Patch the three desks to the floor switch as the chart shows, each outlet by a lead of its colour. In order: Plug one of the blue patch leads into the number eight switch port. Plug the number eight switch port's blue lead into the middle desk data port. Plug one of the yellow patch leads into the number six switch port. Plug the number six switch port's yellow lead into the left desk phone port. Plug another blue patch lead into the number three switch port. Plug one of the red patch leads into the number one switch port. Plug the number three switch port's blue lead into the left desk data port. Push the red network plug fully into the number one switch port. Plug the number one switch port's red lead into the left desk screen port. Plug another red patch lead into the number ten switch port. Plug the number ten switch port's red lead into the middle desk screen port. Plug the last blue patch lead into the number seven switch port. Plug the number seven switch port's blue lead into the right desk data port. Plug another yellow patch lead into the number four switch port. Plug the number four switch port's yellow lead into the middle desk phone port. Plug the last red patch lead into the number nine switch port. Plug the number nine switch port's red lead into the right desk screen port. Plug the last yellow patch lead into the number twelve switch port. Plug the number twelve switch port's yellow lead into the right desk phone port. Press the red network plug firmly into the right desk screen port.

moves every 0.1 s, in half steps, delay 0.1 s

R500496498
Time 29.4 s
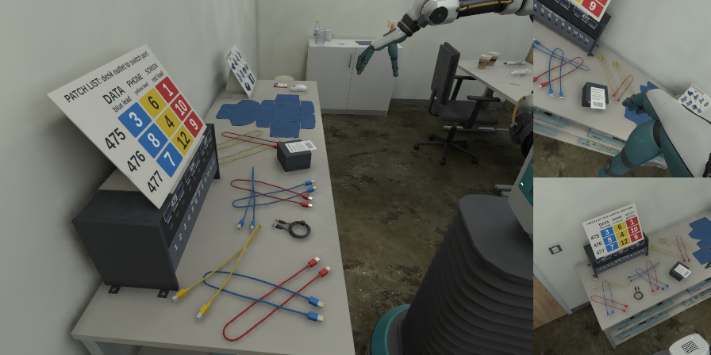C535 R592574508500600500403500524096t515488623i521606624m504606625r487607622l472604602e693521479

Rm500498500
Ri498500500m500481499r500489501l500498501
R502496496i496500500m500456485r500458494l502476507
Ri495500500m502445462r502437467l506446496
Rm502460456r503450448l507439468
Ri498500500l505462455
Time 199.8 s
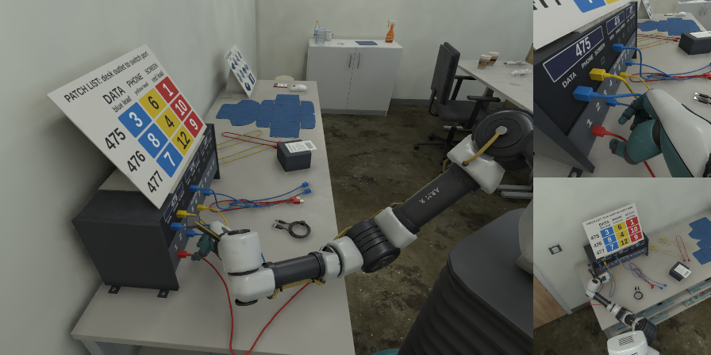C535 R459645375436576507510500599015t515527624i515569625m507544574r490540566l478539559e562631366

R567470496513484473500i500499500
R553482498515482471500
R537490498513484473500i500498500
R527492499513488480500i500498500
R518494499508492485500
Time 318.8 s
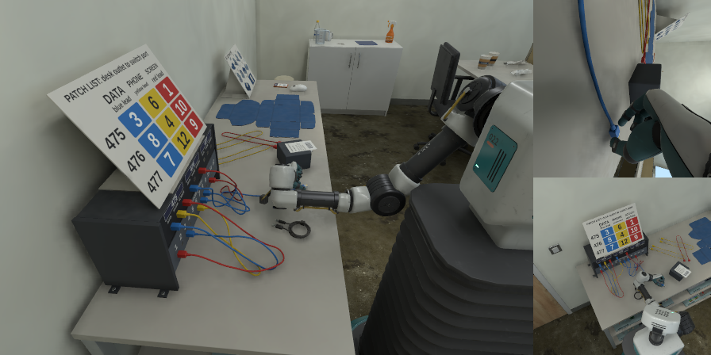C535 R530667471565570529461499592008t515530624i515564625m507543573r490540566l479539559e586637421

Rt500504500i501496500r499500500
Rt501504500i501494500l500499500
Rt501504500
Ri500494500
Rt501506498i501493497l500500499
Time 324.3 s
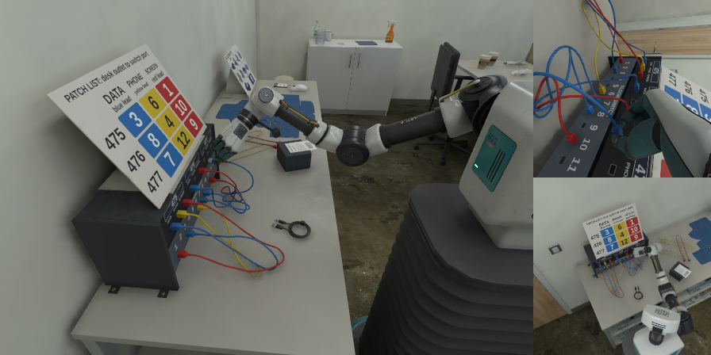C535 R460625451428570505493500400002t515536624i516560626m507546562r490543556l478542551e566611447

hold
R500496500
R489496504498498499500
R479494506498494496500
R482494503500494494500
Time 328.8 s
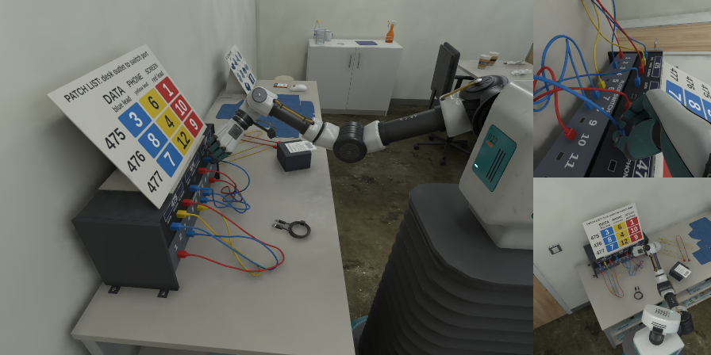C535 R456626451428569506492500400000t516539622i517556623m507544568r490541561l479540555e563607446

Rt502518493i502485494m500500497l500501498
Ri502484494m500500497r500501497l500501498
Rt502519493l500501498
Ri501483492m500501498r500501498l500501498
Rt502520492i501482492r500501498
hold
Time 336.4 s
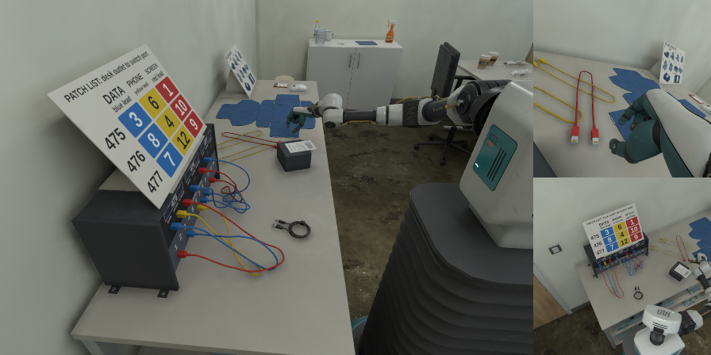C535 R527650557458591505441469575014t515527625i515567626m506544575r490540566l479539559e630605494

R541510532485528508500
R535506524489522507500
R524504515492516504500
R516502509495510503500
R509498502
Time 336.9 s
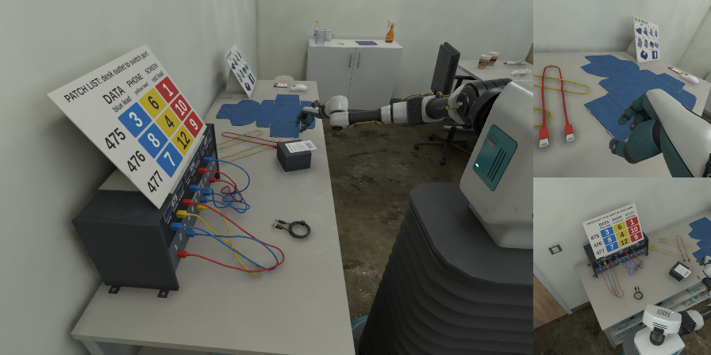C535 R536653565454589504461476589014t515527625i515567626m506544575r490540566l479539559e633602495

R505496497500502500500
hold
hold
R503496497
B500499503
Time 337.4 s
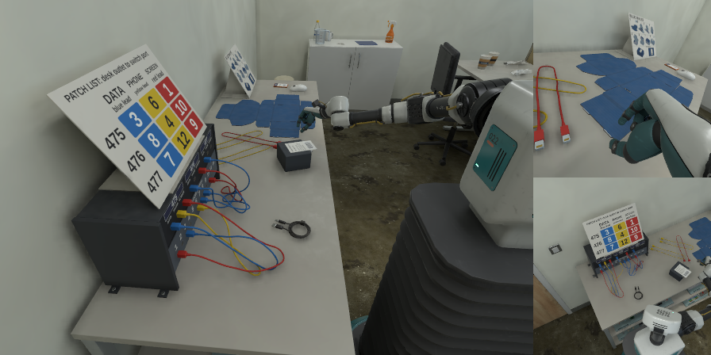C535 R537654566453588504464476590014t515527625i515567626m506544575r490540566l479539559e634602495

B499497512
B499494526
B499492540
B499489551
B498487560
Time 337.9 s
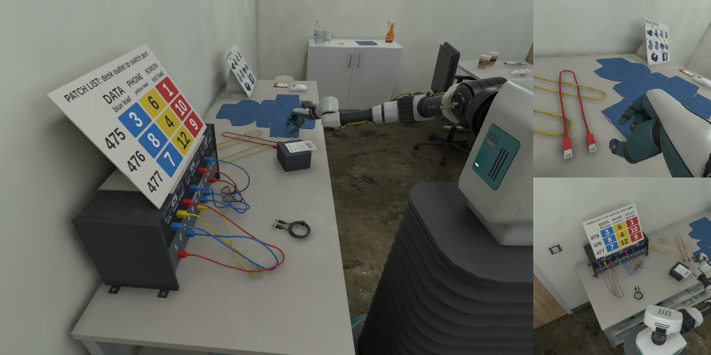C535 R521653559453588500456476586014t515527625i515567626m506544575r490540566l479539559e625602497

B498485568
B498484574
B498483575
B498483575
B498485571
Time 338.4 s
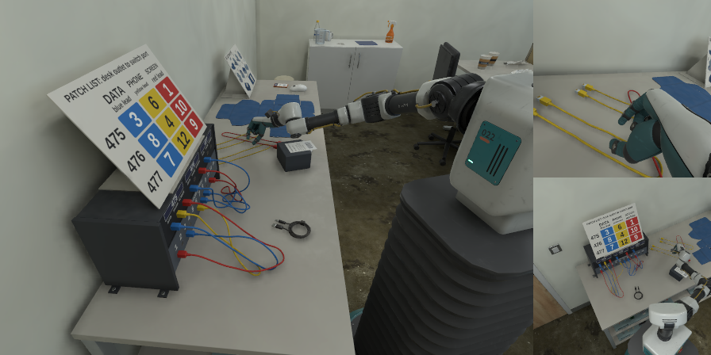C535 R477654533455588488435476572014t515527625i515567626m506544575r490540566l479539559e596602500

B498486566
B498488556
B499490546
B499493534
B499495520
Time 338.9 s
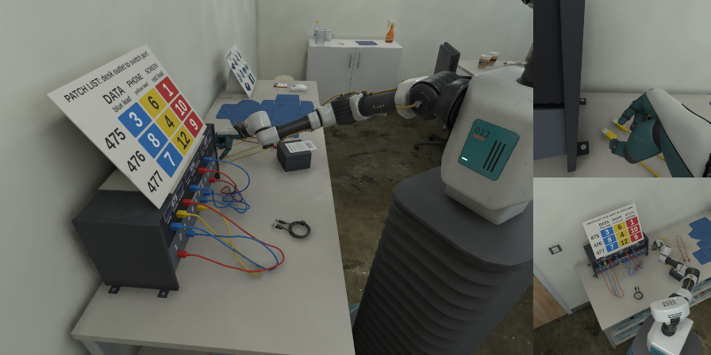C535 R448654503458588479421476556014t515527625i515567626m506544575r490540566l479539559e569602496

hold
hold
hold
hold
hold
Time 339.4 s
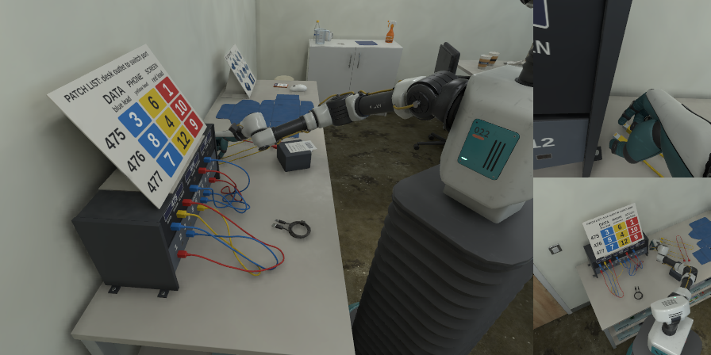C535 R445653499459588478420476554014t515527625i515567626m506544575r490540566l479539559e565602495

hold
R504498501494506500500
R509502504488512501500
R512504507482520501500
R513506511478524502500
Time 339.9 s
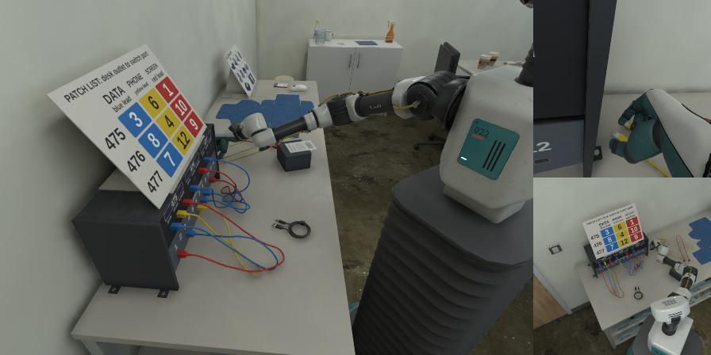C535 R446654500457587475423479560014t515527625i515567626m506544575r490540566l479539559e565602495

R513504511475526501500
R516504514473528501500
R518498518474528503500
R520496526476524503500
R518506526482516501500
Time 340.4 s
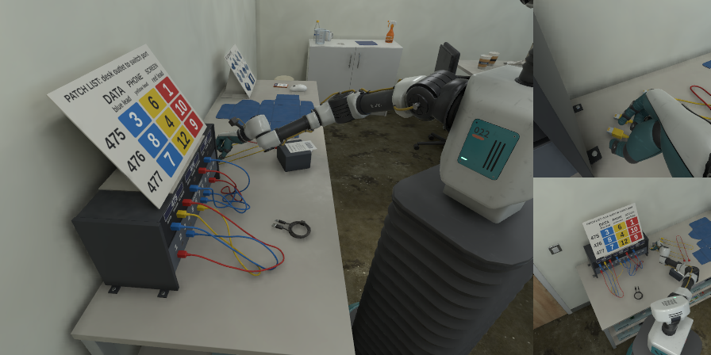C535 R449656504449579467440494580014t515527625i515567626m506544575r490540566l479539559e567600497

R514522521488510501500
R509526508
R503518497
R502508493
hold
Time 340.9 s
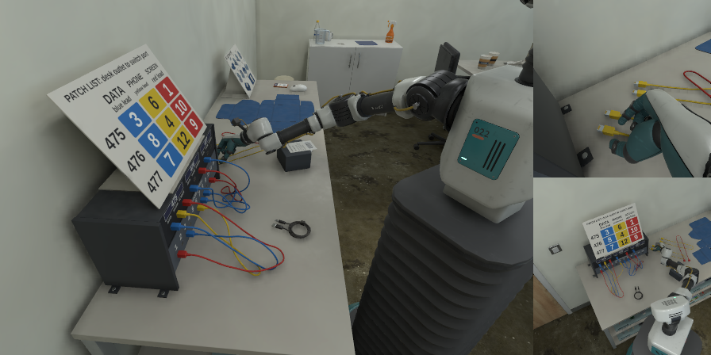C535 R450661508446576464445500583014t515527625i515567626m506544575r490540566l479539559e568603496

hold
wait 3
R505494496
hold
hold
hold
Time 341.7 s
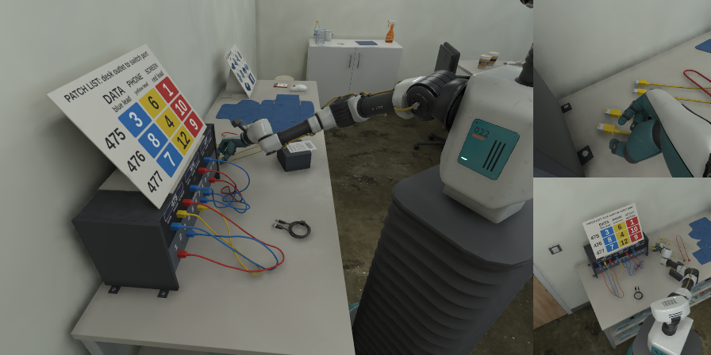C535 R450661507446576465445500584014t515527625i515567626m506544575r490540566l479539559e569603496

R489502497500498500500
R474512497500496500500
R469520494500496500500
R476520495502496499500t500502499i500496499
R486518496t500502500i500497500
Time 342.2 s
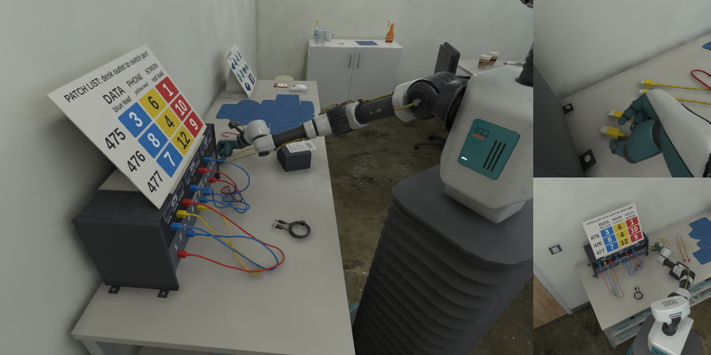C535 R446664507447576463443500582014t515527625i515567626m506544575r490540566l479539559e564610489

R498514494t500505500i500494500
R505508496i500495500
R506502498t500505500i501493500
R504502499t499505500i501493500
Rt499505500i501494500
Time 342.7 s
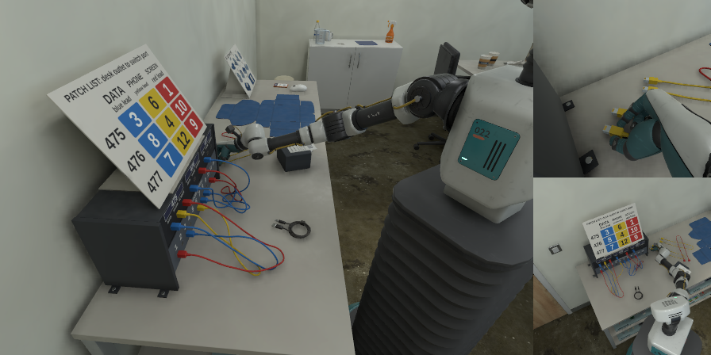C535 R444667507447576463442499582005t517532625i516560626m506544575r490540566l479539559e561613484

Rt498504498i500495498m500500499
Rt499510496i501489496m500500498r500500498l500501499
Rt500517494i503484493m501500497r500500497l501500497
R504498499t500519493i503483493m501500497l501500497
R503492497t500518494m500500497r500500497l501501497
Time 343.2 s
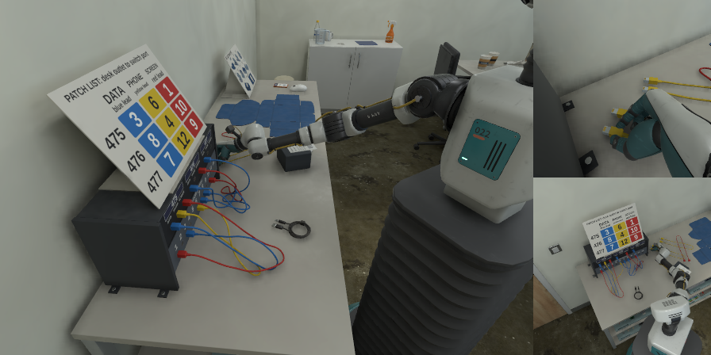C535 R444667507447576463442499582002t517533624i516557626m506544573r490540564l479539558e561613484

R504478499m500500497r500500497l501500498
R504456499t500515495i502486494m500500497l500500498
R509444495502502499500t501510497i502491497m500500497r500500497l500500498
R515444487504506499500t500508498i501492498m500500497l500500498
R524458481506510498500m500500497r500500497l500501498
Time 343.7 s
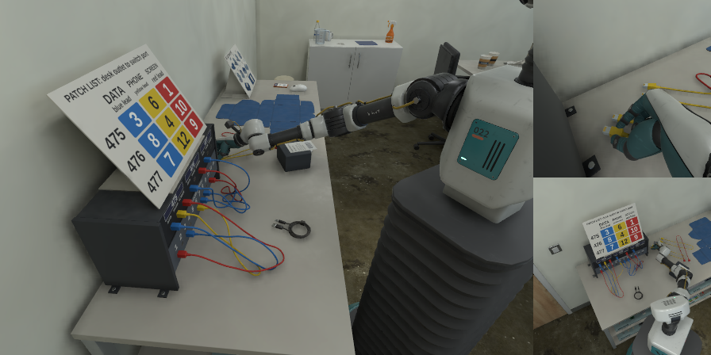C535 R444661507447577464443499582002t516533624i516557625m507544568r491540560l479539554e563609489

R529474477508516498500t501509498m500500497r499501498
R537484475510520499500t501511497i502489496m500500497l500501499
R542486473511526501500t501510497i501491496r500501499l500501499
R553484468511530503500t501511497i502489496m500501498r500501499
R564478463514532504500t501513496i502487496l500501499
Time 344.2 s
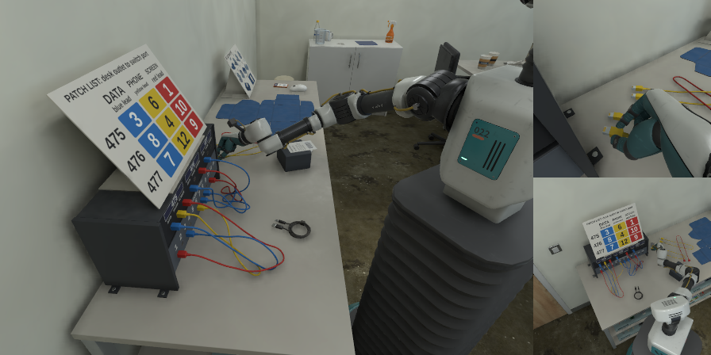C535 R451655502444580478456493590003t516533624i516557626m507544564r490541557l479541552e569600498

R578478459517532508500t502514495i503486495r500501499
R589482456515532508500t502516495i503484494r500501499
R599488455513530509500t502517494i503482493
R601490454510526507500
R603494452507520504500
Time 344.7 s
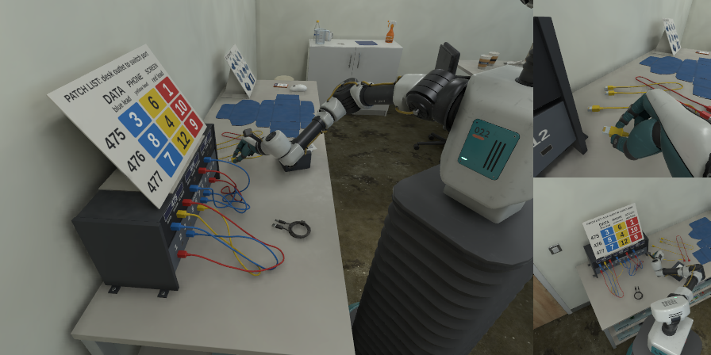C535 R471651493436576505483479596002t516534624i517557626m507545563r490542556l478542551e572593502

R602492448503516503500
R597486445501514504500
R591478439501510504500
R583468433499508502500
R573456427494506502500
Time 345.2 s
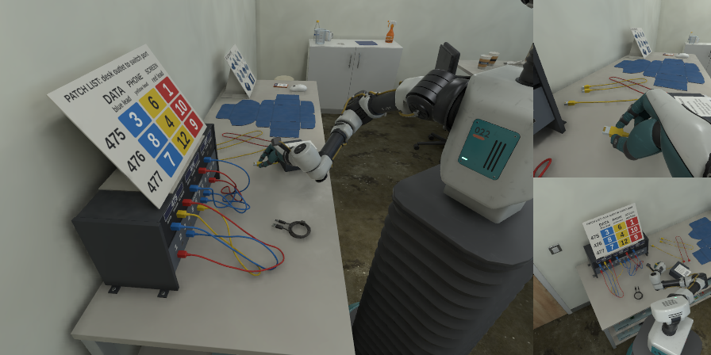C535 R496648480434573517498475597002t516534624i516557626m507545563r490542556l478542551e585606501

R557448423492502502500
R538440416490500501500
R519436413488498501500
R502434412488496501500t503517494
R489434410490498501500
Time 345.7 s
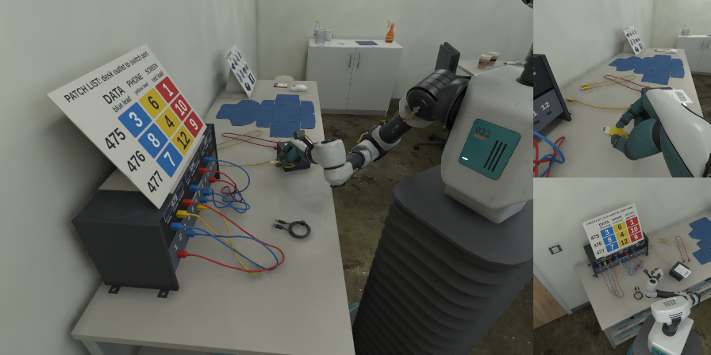C535 R510634461433573513500482598002t516534624i516557626m507545563r490542556l478542551e596633480

R480434408492498500500
R474442408491500498500
R472448404491500496500
R471458400488500493500t502512496i501488495
R473472398487502491500t502508498i501492497
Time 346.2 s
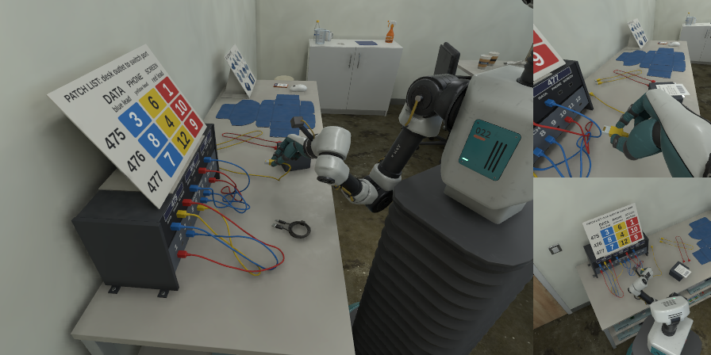C535 R505619438433574506500491600002t516534624i516557626m507545563r490542556l478542551e583647430

R465488400487502491500
R454508405490504493500i501491497
R441528417492504494500t501511497i501489496
R435546433495506497500t501513496i502487496
R435564446496506501500t501514495i502486495
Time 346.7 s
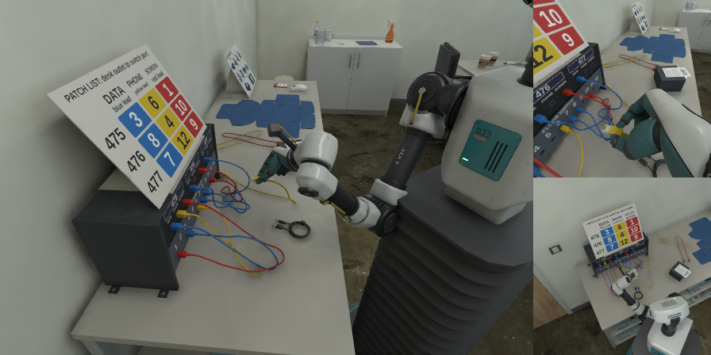C535 R494619413439579501502501600003t517534624i516558626m507545563r490542556l478542551e575639401

R443576454499506504500t501516495i503484494
R451584460502504506500t501517494i503482493
R457590466502504508500
R446584478502502508500
R426566496
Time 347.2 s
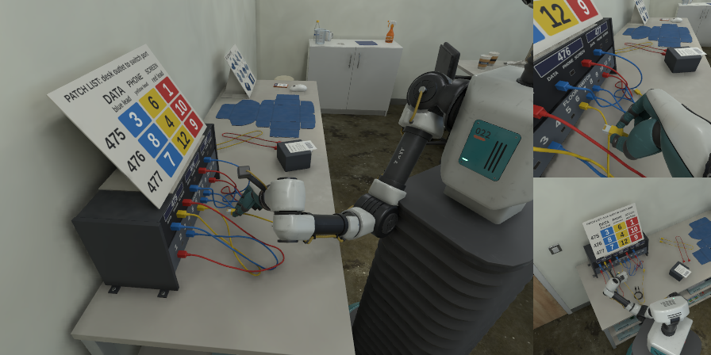C535 R479639401437578504507501600002t517534624i516557626m507545563r490542556l478542551e574637400

R417542507t499517494
R424520509
R441506504
R459496503
R478494502t501514495i503484494
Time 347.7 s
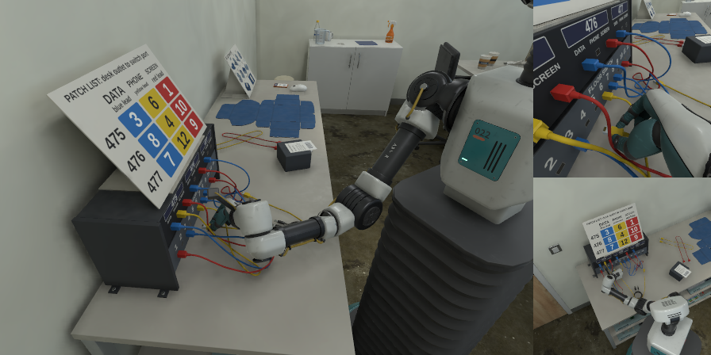C535 R460650402436577505508500600002t515534624i516558626m507545563r490542556l478542551e561632402

Rt501509497i502489496r499501499
Rt501508498i502491497r499501500
Ri501491497
Rm500500501
Rl500500501
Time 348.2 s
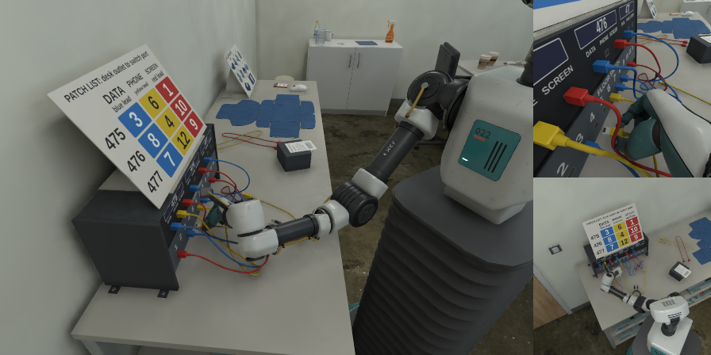C535 R457649402436577504507500600003t515533624i516558626m507545563r489543556l478542551e559630403

hold
R502498499
hold
hold
hold
R494492502500504500500
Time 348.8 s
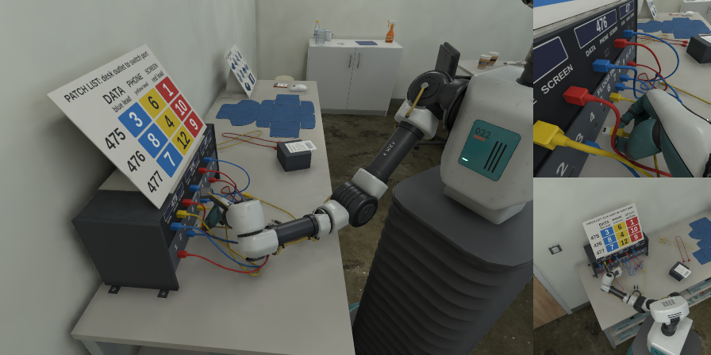C535 R457650402436577505507500600003t515533624i516558626m507545563r489543556l478542552e559630403

R487488504498510499500
R485490504498512499500
R488494501498510499500
R494496500498506499500
R494494500
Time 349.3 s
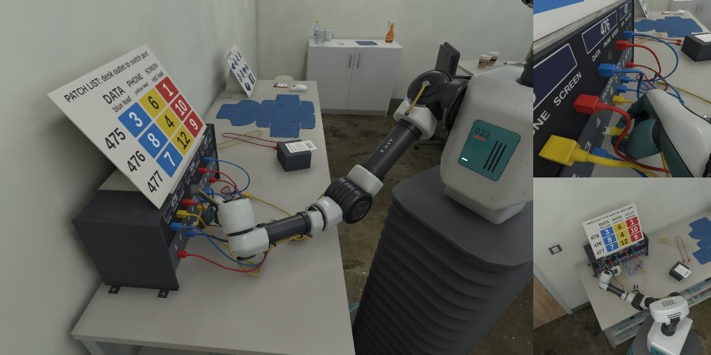C535 R454649403437577508515502599003t515533624i516558626m507545563r489543556l478542552e554626401

R494496500
R494496500
hold
hold
Rt502510497i502489496
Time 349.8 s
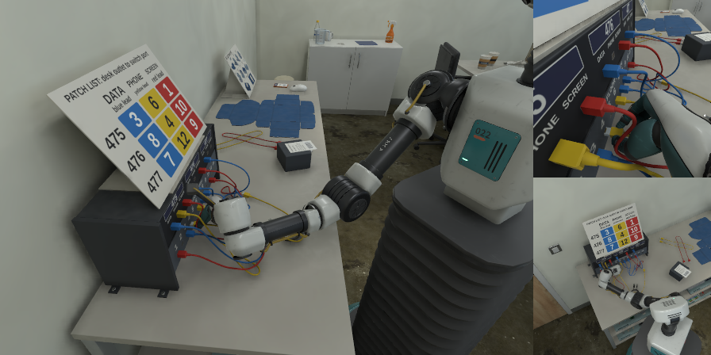C535 R452649403437578508515502599003t514533624i516558626m507545563r489543556l478542552e552624401

Rt502512497i502488496l501500500
Rt502514496i502486495
R498496499500502500500t503522492i504478491r500499500
R491498496500506500500t505533485i507467483
R482498495500508500500t506535483i508465480
R478498496501508502500t506535483r500501499
